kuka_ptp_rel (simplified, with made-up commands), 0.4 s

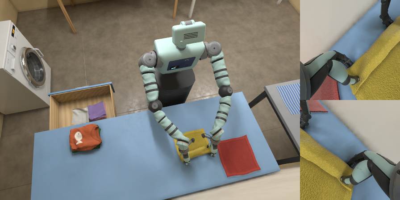R joints 76 20 -62 38 70 -59 56, 695 -95 815, -9 8 -99, 100 -1 -9, 37, tips 13 16 104, 18 65 105, 3 66 105. L joints 73 21 -60 45 66 -62 61, 682 86 815, -8 -9 -99, -100 1 8, 37, tips 13 -16 104, 18 -65 105, 4 -66 105. Torso joints 237. Base. Camera 808 -386 2147, -42 10 -90, 22 98 0

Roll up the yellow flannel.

R: PTP_REL {A1 -0.12, A2 0.15, A3 0.31, A4 0.37, A5 0.98, A6 -1.27, A7 -0.11}
R: GRIP(11.6)
R: SET_thumb({thumb_x 1.1, thumb_y 16.6, thumb_z -4.1})
R: SET_index({index_x 0.0, index_y -11.2, index_z -2.0})
R: SET_middle({middle_x 0.0, middle_y -6.7, middle_z -1.8})
L: PTP_REL {A1 0.60, A2 0.58, A3 -1.97, A4 0.52, A5 2.35, A6 -0.44, A7 0.64}
L: GRIP(14.1)
L: SET_thumb({thumb_x 1.3, thumb_y -15.1, thumb_z -3.1})
L: SET_index({index_x -0.5, index_y 10.4, index_z -2.0})
L: SET_middle({middle_x 0.0, middle_y 5.7, middle_z -0.8})
